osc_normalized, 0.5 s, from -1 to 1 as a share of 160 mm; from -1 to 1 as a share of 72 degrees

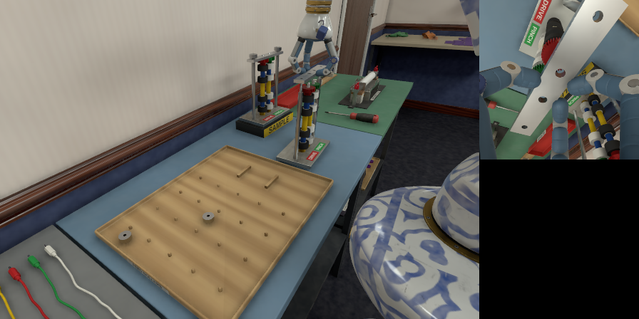R 470 -282 1023, 5 2 -100, 100 3 5, 27, tips 0 -28 132, 13 11 132, -16 11 131. Base. Camera 184 442 1220, 50 -69 -52, -82 -57 -4

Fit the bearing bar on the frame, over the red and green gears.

[0.000, 0.001, -0.045, 0.000, 0.000, 0.000, 0.82, 0.000, 0.000, 0.000, 0.000, 0.000, 0.000, 0.000, 0.000, 0.000, 0.000, 0.000, 0.000]
